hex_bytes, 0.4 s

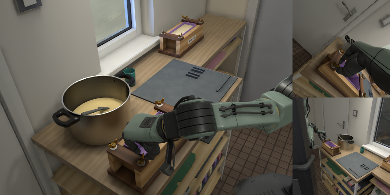R -33 562 500, 1 96 27, -86 -13 50, 5, tips 20 39 149, 21 74 150, 8 52 88, -13 48 80. Base. Camera 703, -3 60 80, 100 4 0

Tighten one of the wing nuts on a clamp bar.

7D5815757800800800F4780080080080080080080180C80F800800800800800800
